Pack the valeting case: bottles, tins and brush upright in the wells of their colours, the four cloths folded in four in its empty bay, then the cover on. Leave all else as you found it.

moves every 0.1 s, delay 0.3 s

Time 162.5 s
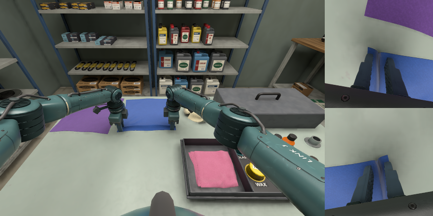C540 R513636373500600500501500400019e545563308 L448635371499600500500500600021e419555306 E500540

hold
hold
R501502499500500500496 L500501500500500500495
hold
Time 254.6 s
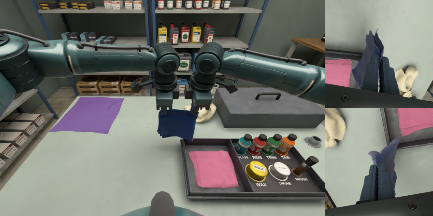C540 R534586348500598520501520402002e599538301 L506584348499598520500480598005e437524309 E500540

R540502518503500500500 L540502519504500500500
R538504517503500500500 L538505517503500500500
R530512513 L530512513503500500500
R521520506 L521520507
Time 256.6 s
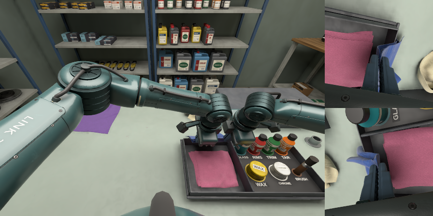C540 R563611332501597526501526403002e624547275 L535610331499596527499473596005e464536309 E500540

R500514480 L500514479
R501514480 L500514480
R500514480 L500514479
R500514480 L500514479
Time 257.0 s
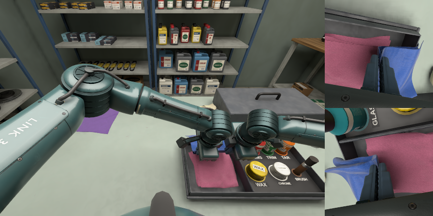C540 R563618323501597526502526403002e626549271 L535617322500597526499474597005e465538308 E500540

R501515479 L499515480
R501514479 L500514480
R501514480 L500514480
R500514481 L499514480
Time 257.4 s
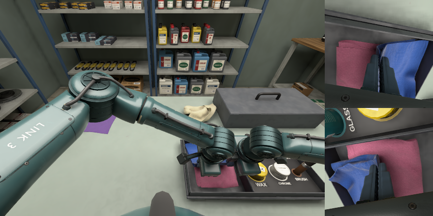C540 R563624314501597526502526403002e628552267 L535623314500597526499474597005e467541308 E500540

R500511485 L499511485e500514499
R501507490 L500507489e500514499
R500503495 L500503495500500500500e498507500
hold
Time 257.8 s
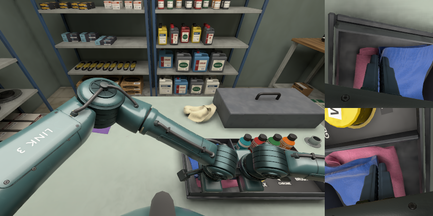C540 R563629306501596526502526404002e629553264 L535629306500597526500474597005e468546307 E500540

R500500500
hold
hold
R501500500500500501510 L500500500500500500510
L500500500500500500507
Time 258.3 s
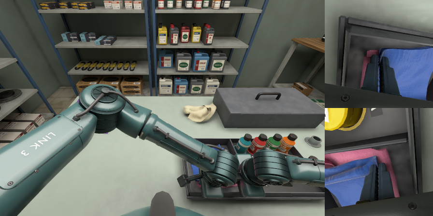C540 R563630305501597526502526403002e629554264 L535629304500596526499474596005e468548307 E500540

hold
hold
hold
hold
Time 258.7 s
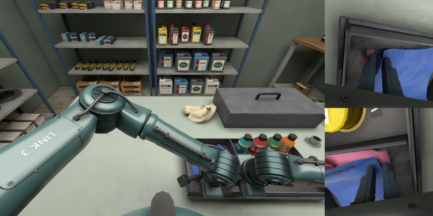C540 R563630305500597526501526403012e629553263 L535629304500596526499474596012e468548307 E500540

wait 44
R500500500500500500508 L500500500500500500508
hold
hold
hold
hold
R500499499 L500499499
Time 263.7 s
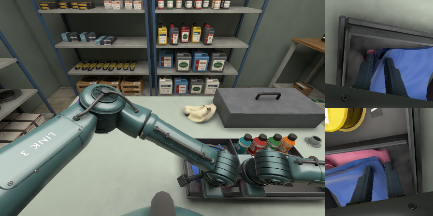C540 R563630305500597526501526403020e629553263 L535629304500596526499474596020e468548307 E500540

R500497498 L500497498
R500494496 L500494496
R500492495 L500492495
R500489494 L500489494
R500487494 L500487494
R500483494 L500483494
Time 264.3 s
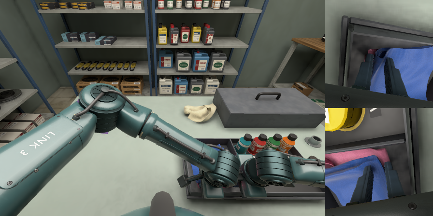C540 R563628303500597526501526403020e630553262 L535627303500596526500474596020e468546307 E500540

R500479494 L500479495
R500477497 L500475496
R500484499 L500473498
L500481500
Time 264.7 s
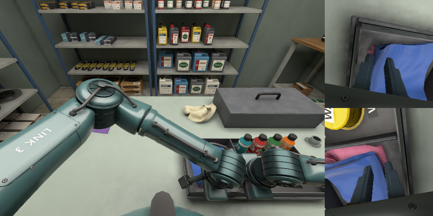C540 R563622301500597526501526403020e631550259 L535621301500596526500474596020e468543308 E500540

R500499500499500499500
hold
R500500501
hold
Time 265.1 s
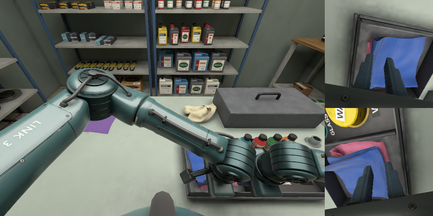C540 R563616300500597526501526403020e632549259 L535612300500596526500474596020e467539308 E500540

hold
L495499502499497499500
L488499506498494499505
L479499510497491498500e477497506
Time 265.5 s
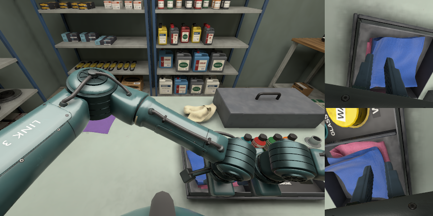C540 R563616300501597525501525403020e631549259 L535612300500596526500474596020e467539308 E500540

L472498513496488498507
L467498515496485497500
L466498516495484497503
L465498517495483497500
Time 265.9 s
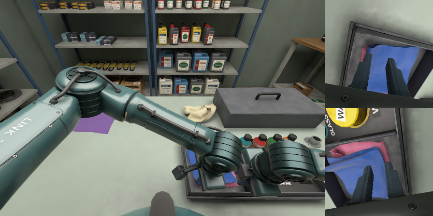C540 R563617300501597525501525403020e631549259 L527612304499597522486478597028e457538310 E500540

L465498517495483497504
L465499517495484497500
L466500518495484498500e464498496
L467501519497483499500
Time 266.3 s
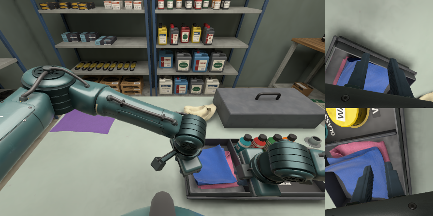C540 R563617300500597525501525403020e631549259 L512611311499599515462486591035e439539311 E500540

L467502521498483499503
L467504521499483499500
L467505522499482499500
L468505522499482500500
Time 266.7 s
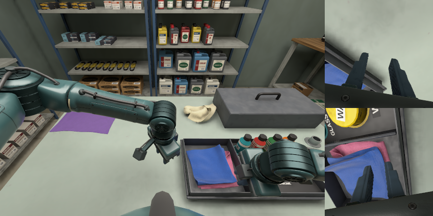C540 R563616300500597525501525403020e631549259 L497611319499600510440492580038e424539309 E500540

L468505522499483500500
L468505521499483499500
L468505521499483499504
L469505522500483500500e483499492
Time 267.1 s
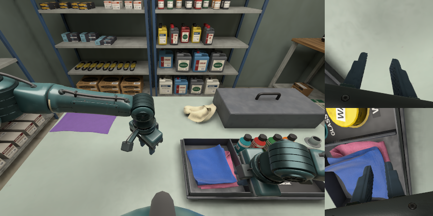C540 R563616300501597525501525403020e631549259 L483613328498600508421494561038e413541305 E500540

L469505522500483500500
L468505522499483499500
L468505522499483499500
L468505522499483499500
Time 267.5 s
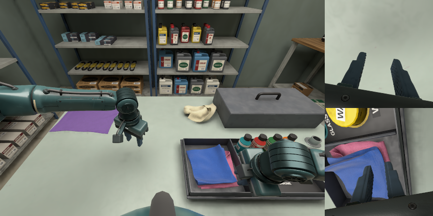C540 R563616300501597525501525403020e631549259 L469614338498600506408495539042e406541302 E500540

L469505521499483499504
L468506521499482500500
L468506522500482500500e496500497
L468505522500483499500
